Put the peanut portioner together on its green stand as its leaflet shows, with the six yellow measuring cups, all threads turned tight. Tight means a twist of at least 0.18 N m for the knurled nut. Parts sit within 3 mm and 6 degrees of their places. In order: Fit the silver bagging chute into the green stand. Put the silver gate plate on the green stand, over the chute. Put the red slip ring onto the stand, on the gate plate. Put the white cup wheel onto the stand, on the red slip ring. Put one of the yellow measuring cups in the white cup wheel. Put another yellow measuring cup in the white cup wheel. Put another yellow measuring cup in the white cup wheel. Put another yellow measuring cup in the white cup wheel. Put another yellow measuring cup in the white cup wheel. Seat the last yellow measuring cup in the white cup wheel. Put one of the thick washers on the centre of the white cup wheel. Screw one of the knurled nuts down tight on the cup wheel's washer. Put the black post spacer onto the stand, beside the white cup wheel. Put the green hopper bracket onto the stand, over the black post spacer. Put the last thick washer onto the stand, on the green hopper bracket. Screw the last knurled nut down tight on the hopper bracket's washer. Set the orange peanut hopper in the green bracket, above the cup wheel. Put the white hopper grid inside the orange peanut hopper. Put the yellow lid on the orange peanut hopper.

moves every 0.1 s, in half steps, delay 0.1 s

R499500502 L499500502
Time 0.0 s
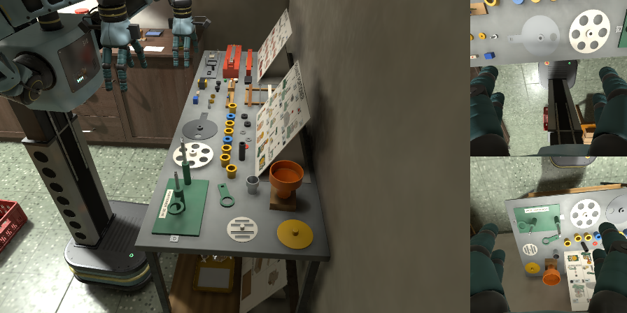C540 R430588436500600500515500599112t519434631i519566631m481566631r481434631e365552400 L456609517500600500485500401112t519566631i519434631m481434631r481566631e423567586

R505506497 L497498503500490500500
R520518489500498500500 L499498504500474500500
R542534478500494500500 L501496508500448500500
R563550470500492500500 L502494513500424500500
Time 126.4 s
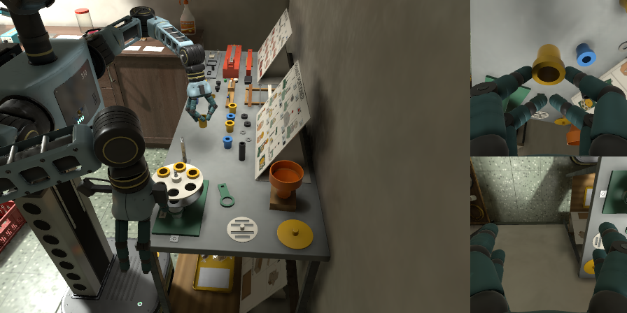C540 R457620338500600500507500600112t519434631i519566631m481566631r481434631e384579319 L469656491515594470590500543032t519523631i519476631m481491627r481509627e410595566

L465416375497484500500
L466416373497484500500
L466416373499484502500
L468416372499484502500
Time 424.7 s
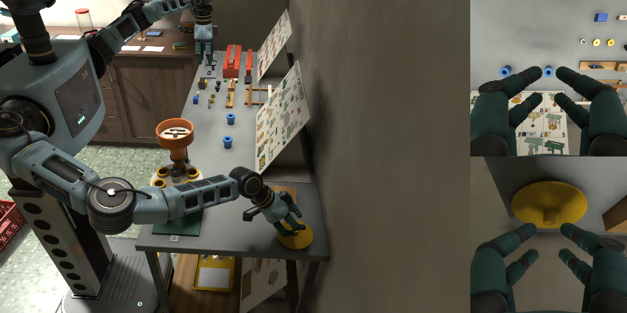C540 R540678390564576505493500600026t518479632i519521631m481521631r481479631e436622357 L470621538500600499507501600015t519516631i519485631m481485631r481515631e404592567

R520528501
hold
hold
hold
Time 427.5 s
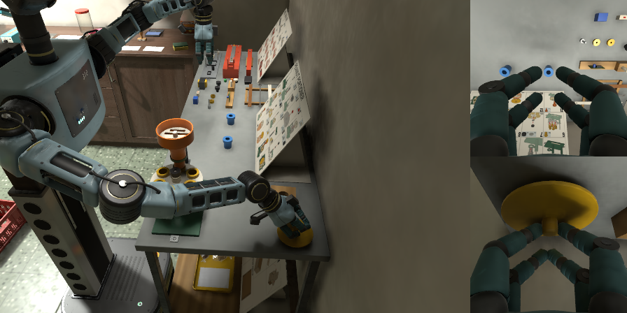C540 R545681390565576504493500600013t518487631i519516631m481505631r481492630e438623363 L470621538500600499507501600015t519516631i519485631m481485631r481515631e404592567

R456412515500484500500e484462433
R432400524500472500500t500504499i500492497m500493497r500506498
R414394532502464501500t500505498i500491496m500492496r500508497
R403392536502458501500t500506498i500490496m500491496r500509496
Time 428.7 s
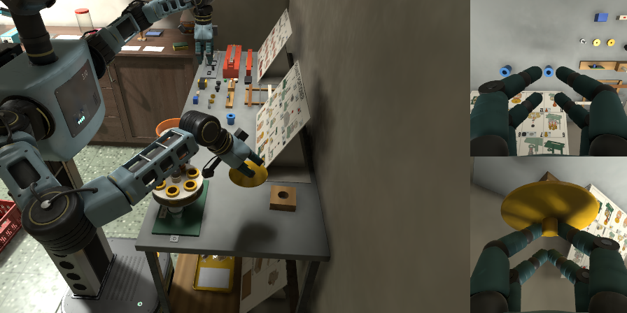C540 R510636405555576535445501584012t518487631i519516631m481504631r481493631e424607335 L470621538500600499507501600015t519516631i519485631m481485631r481515631e404592567

R399392540502456501500e485460484
R399394540502456501500
R397396543502454501500
R393406545500452500500
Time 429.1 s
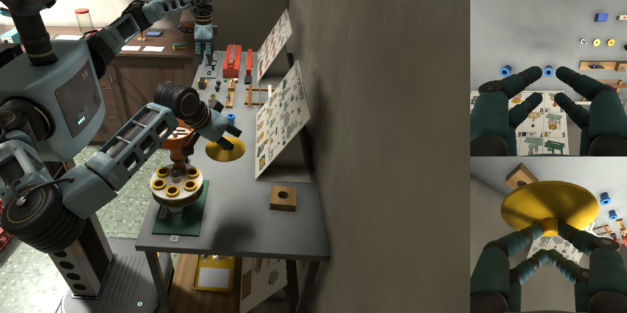C540 R492618413544576548425500567012t518487631i519516631m481504631r481493631e420601332 L470620538500600499507501600015t519516631i519485631m481485631r481515631e404592567

R382430549500448500500
R373458552499444502500
R369482554500442503500
R375496551500444503500
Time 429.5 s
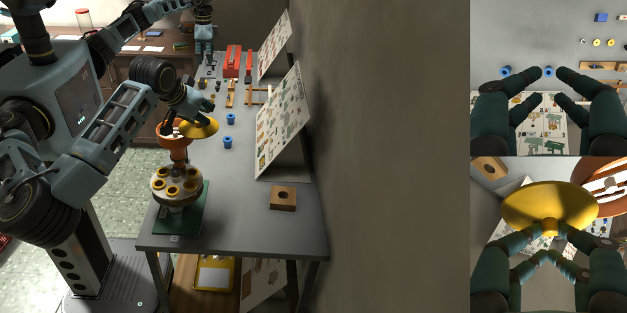C540 R477608420532576557412501548012t518487631i519516631m481504631r481493631e420598331 L470621538500600499507501600015t519516631i519485631m481485631r481515631e404592567

R399512540502454501500
R430524529502468501500
R460522516502480501500
hold
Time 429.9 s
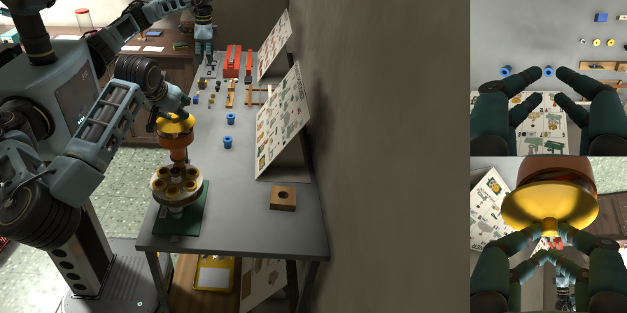C540 R459610428515576563403500523012t518487631i519516631m481504631r481493631e419599331 L470621538500600499507501600015t519516631i519485631m481485631r481515631e404592567

Rt500505499i500491497m500492497r500508497
Rt500503499i500495498m500495498r500504498
hold
hold
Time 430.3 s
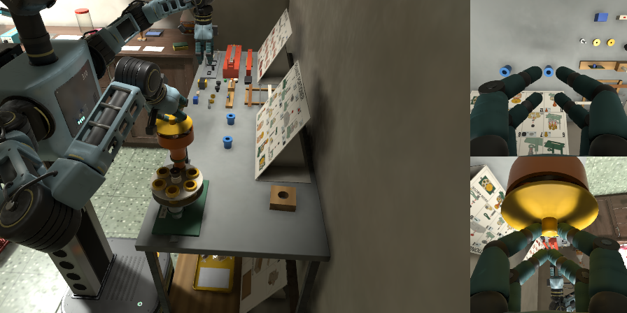C540 R458611428513576564402500520013t518487631i519516631m481505631r481492631e419600331 L470621538500600499507501600015t519516631i519485631m481485631r481515631e404592567

R497502500i500494498
R499506502
R499510502498500499500
R499512502
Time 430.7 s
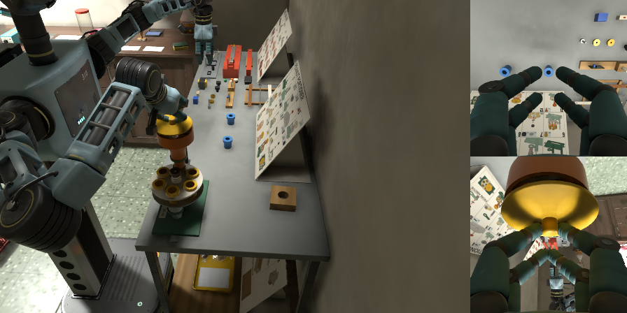C540 R458611428513576564402500520013t518487631i519516631m481505631r481492631e419600331 L470621538500600499507501600015t519516631i519485631m481485631r481515631e404592567

R500512500
R498512499
R498512499
R497510497
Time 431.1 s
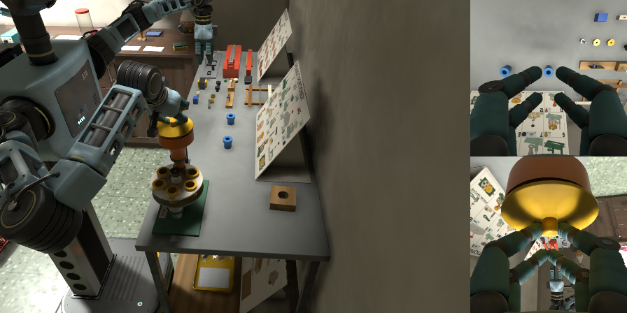C540 R458613429513577563402500520013t518487631i519516631m481505631r481492631e419601331 L470621538500600499507501600015t519516631i519485631m481485631r481515631e404592567

hold
hold
hold
hold
Rt500502500i500497499m500497499r500503499
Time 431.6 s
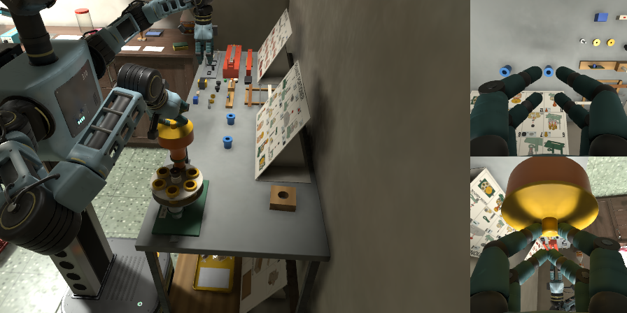C540 R458615428513577563402500520013t518487631i519516631m481505631r481492631e419601330 L470621538500600499507501600015t519516631i519485631m481485631r481515631e404592567

Rt500501500i500499500m500499500r500501500
Rt500498500i500502500m500502500r500498500
Rt500496500i500504500m500504500r500496500
Rt500492500i500508500m500512500r500490500
